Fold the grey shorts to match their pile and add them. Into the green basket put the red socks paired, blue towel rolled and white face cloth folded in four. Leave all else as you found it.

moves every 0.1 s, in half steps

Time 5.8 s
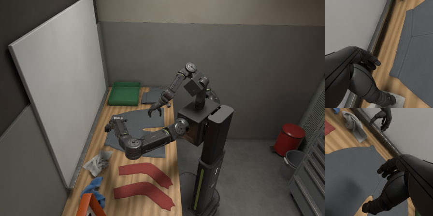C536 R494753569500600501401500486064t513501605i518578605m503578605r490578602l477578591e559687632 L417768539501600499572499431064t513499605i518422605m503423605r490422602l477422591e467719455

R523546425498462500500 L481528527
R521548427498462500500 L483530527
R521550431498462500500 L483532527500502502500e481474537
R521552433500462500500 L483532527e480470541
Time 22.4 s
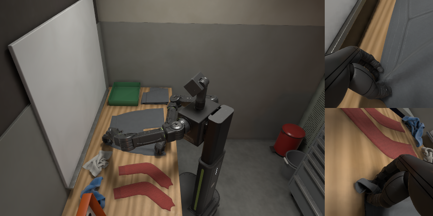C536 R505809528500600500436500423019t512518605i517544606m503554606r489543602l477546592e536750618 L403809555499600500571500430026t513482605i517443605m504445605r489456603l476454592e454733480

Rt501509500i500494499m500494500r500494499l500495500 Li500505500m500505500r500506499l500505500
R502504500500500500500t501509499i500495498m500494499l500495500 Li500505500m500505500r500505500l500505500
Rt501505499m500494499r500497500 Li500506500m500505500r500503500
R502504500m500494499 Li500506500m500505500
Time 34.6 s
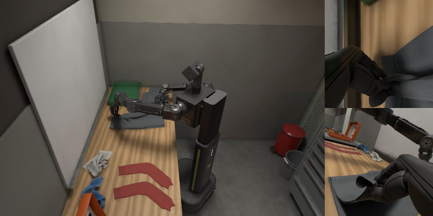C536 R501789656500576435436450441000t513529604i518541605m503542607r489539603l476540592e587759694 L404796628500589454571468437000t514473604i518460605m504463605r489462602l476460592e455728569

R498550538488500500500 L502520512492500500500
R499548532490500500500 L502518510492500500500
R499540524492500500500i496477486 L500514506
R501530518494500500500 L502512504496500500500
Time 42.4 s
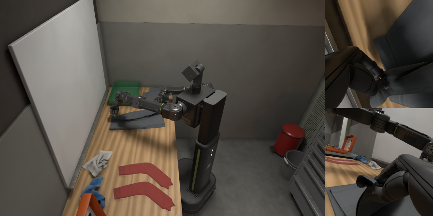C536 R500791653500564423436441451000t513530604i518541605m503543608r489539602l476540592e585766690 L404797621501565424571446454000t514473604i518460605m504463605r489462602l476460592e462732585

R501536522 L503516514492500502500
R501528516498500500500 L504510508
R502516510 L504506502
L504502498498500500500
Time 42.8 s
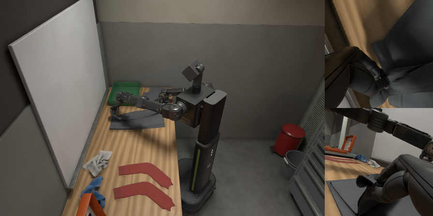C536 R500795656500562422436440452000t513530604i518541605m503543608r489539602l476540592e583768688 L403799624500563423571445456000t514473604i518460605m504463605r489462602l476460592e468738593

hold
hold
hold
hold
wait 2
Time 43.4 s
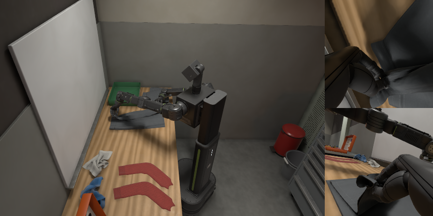C536 R500795656500563422436440452000t513530604i518541605m503543608r489539602l476540592e583768688 L403799624501563422571445456000t514473604i518460605m504463605r489462602l476460592e471741596

hold
Rt505536480i497479488m501486491r500501500l500501500 Lt504463480i497519489m501507495r500499500l500499500
Rt503521491i499493496m500498496r500507500l498508501 Lt501477491i499505497m500496499r500493501l498492501
Rt500498499i500511500m500511498r498518501l499517501 Lt499499499i500486501m500482500r499484501l499484501
Rt500487501i499518500m500515499r500517500l500519500 Lt498510501i500480501m500479501r500480500l501479500
Rt500484501i499518499m500514498r501512499l502514499 Lt498514501i500482499m500482500r500484500l502485499
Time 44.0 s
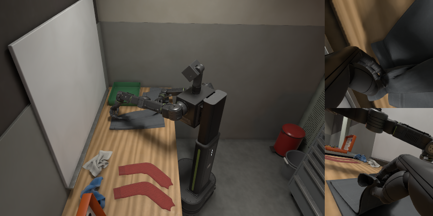C536 R500795656500563422436440452010t512528604i518551605m503552606r488554603l475555593e583768688 L403799624501563422571445456011t513472604i518448606m503448605r489448603l475445593e471741596

Rt500488501i499512500m500510499r502508499 Lt499512501m500490500r501492499l502493499
Rt500496500i500504500m500504500l501504500 Lt500504500i500497500m500496500r500497499l501497500
Rl500502500 Ll500499500
Rt500501500i500499500 Lr500499500
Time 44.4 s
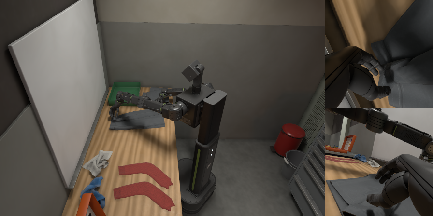C536 R500795656500563422436440452030t513518604i517561605m503561606r490562602l477563592e583768688 L403799624501563422571445456030t512482605i518439605m503440605r489439602l477437592e471741596

Ri500499500 Lt500499500i500501500m500501500
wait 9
R500494506502500500500t500496500i500504500m500504500r500504500l500504500 L506492504506500500500t500504500i500496500m500496500r500496500l500496500e485486481
R499488516506500500500t500490500i500510500m500509500r500509500l500510500 L506484512514500501500t500509500i500491500m500490500r500491500l500490500e469470469
R499480530512500500500t500486500i500514500m500514500r500513500l500513499 L507474524524500499500t500514500i500486500m500485500r500486500l501488500
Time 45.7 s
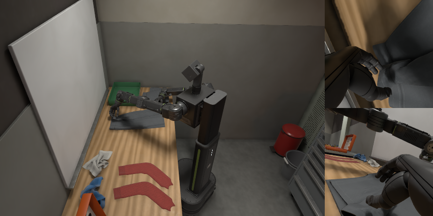C536 R499794658500564423436441451043t513512605i517567605m503567606r490568602l477570592e583767689 L404798625500566425571447454042t512488605i518433606m503433605r489433602l477430592e469739594

R498474538516498501500r500511500 L511464530532500499500m500489500
R500466544522498501500 L515456533536500499500t500507500
R500460546526500499500e495452526 L517450531538500500500l500498499
R502454546532500499500l500501500 L525444527538500500500
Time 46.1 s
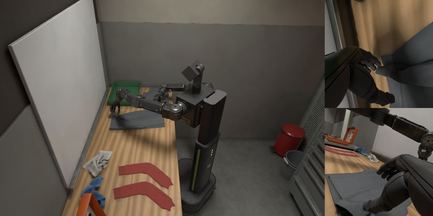C536 R499789666500573432436448443059t512504604i518575605m503576606r490576602l477577591e583762692 L405791632500580440571457444060t512497605i518425606m503425605r489424602l477424591e461729584

R502450544534500499500t500499500 L531438525538500500500
R500448542536500501500 L535434521538500500500e473452435
R500448538536502501500 L535436515538500500500l500499500e479452433
R501452534536506499500 L534444507534500499500e483462435
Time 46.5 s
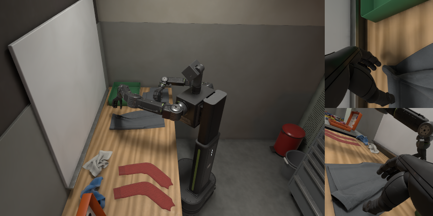C536 R499781673500586449436460434060t512503604i518575605m503576606r490576602l476577591e584752696 L411781636499591458571471436060t512497605i518425605m503425605r489424602l477422591e456721572

R503458530532512497500 L532452501530500499500
R503462526530518495500 L528458497526500497500
R503464524528522495500 L526462495524500499500
R501466522526524495500 L524464495522498499500
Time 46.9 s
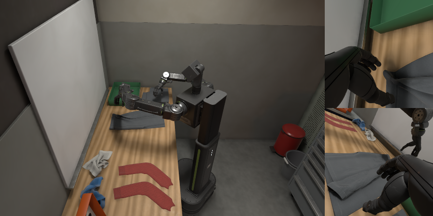C536 R499775679498594465428474435060t512503604i518575605m503576606r490576602l476577591e587745699 L415775637500596473571481432060t512497605i518425605m503425605r489424602l477422591e454716561

R501468520526524495500 L524468495520498499500
R501470518526524495500 L522470495520500499500
R501472516526524493500 L522472497520500499500
R501472514526524493500 L520474497522500499500
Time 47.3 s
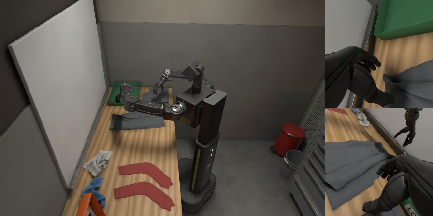C536 R499771683498598480419486443060t512503604i518575605m503576606r490576602l476577591e591739701 L419770637500599485571489431060t512497605i518425605m503425605r489424602l477422591e453715554

R502474512526524495500 L520478495522500499500
R502478508526522495500 L518480495520500501500
R502482504524520495500e504464504 L516484495518500501500
R502488502518516497500e500472502 L512490496514500501500e501498478
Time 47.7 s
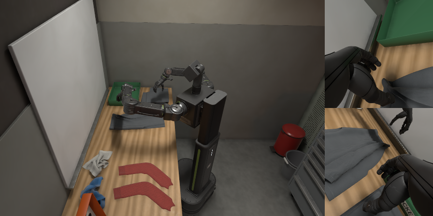C536 R499767685499600495412497453060t512503604i518575605m503576606r490576602l476577591e593733702 L422767637500600496571498430060t512497605i518425605m503425605r489424602l477422591e452715548

R500490500514514499500 L508494498510500498500
R500494500 L506496498506500498500
hold
L502500498502500500500
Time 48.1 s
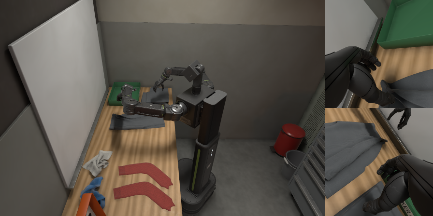C536 R499767685499600499410499457060t512503604i518575605m503576606r490576602l476577591e593730702 L422766636500600500571500430060t512497605i518425605m503425605r489424602l477422591e452715545

hold
hold
hold
R508498510500502498500 L503506472498506498500t500506500i500494500m500494500r500494500l500495498
R513498523500506498500 L502516442496512496500t500511499i500489499m500488500r500491500l500492496
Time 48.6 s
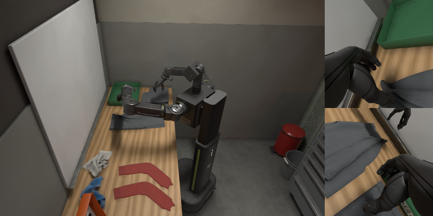C536 R499767685500600499410499457060t512503604i518575605m503576606r490576602l476577591e593730702 L422767636500600500571500429063t512498605i518423606m503423605r489423602l477421590e452715545

R518496539502510500500 L502532408496522492500t500512498m500487500r500490500l499491495
R524494549502514500500 L500544392494528490500i500493499
R526492555502514500500 L500554392494530488500i500496499r500494500
R528492559500516500500 L502562404492532488500
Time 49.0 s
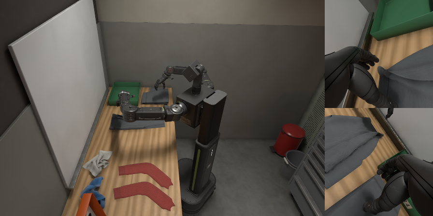C536 R502766693500600500407500463060t512503604i518575605m503576606r490576602l476577591e597730702 L423774620505600497560494420081t512510603i518412604m503411605r489412602l477415587e454719530

R528494561500516500500 L501568424492532488500r500498500
R528494563500516500500 L502572440492532488500
R528494561500516498500 L502576460492532488500e500520500
R528494561500516498500 L505578474494532490500e496520512
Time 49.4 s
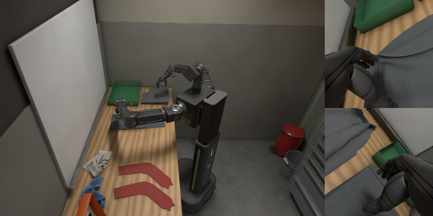C536 R507765704500600500404500472060t512503604i518575605m503576606r490576602l476577591e601730702 L423786608512599491543487411081t512510603i518411604m503410605r489410602l477415587e455724523

R526494557502514500500 L508578492496528492500e493522526
R524494551502512500500 L512576504498522496500e493530528
R520494541502510500500 L513564515500516498500
R517496531500508500500 L513550517502512498500
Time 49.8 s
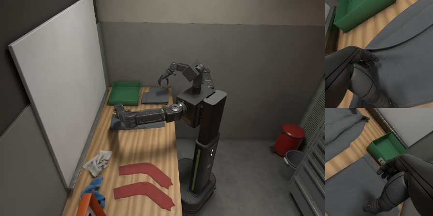C536 R511764713500600500402500480060t512503604i518575605m503576606r490576602l476577591e604729702 L424799608514598488529484406081t512510603i518411604m503410605r489410602l477414587e454728527

L510530510
R506498506
hold
hold
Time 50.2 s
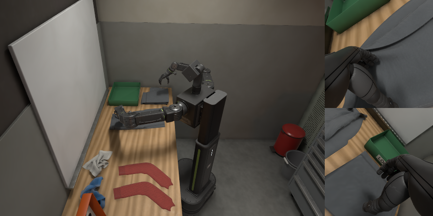C536 R512764715500600500402500482060t512503604i518575605m503576606r490576602l476577591e605729702 L425803609514598488526485405081t512510603i518411604m503410605r489410602l477414587e454730529

hold
Ll500498499
L502498500
L504498506
L507500514
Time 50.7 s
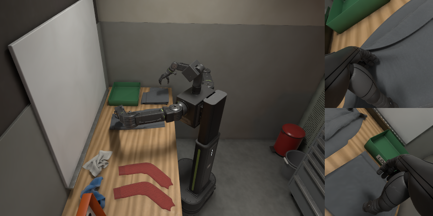C536 R512764715500600500402500482060t512503604i518575605m503576606r490576602l476577591e605729702 L425803610514598488526485405081t512510603i518411604m503410605r489410602l476412586e454730529

L511500524
L513502533
L516500539
L518502539500500502500
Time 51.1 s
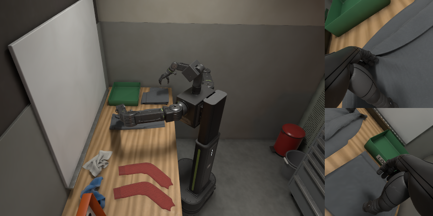C536 R512764715500600500402500482060t512503604i518575605m503576606r490576602l476577591e605729702 L427803616514598488526484405081t512510603i518411604m503410605r489410602l476412586e453731533

L520500539
L521500537
L523500535
L523500535
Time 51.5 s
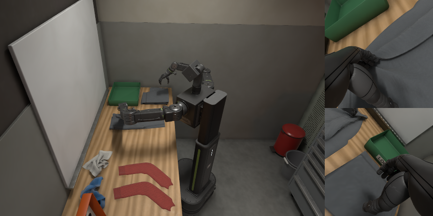C536 R512764715500600500402500482060t512503604i518575605m503576606r490576602l476577591e605729702 L431803622513598488527484405081t512510603i518411604m503410605r489410602l476412586e452731538

L525502533502502500500e497496532
L525500533
L525500531502504500500
L527500529500504500500
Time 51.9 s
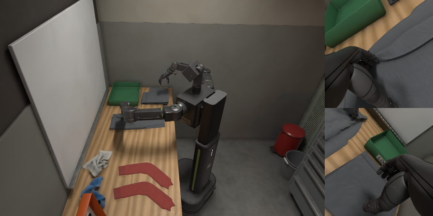C536 R512764715500600500402500482060t512503604i518575605m503576606r490576602l476577591e605730702 L434804628513598488525485404081t512510603i518411604m503410605r489410602l476412586e452730543

L529500529500506500500
L529500529
L531500529502506498500
L531500527
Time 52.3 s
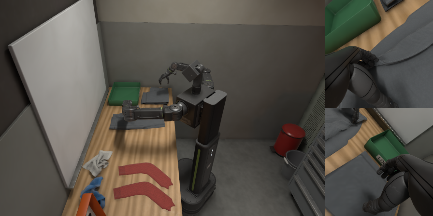C536 R512764715500600500402500482060t512503604i518575605m503576606r490576602l476577591e605730702 L439804633513598488522485404081t512510603i518411604m503410605r489410602l476412586e451731547

L535500527502506498500
L535500525
L533500523500504500500
L531498521500504500500
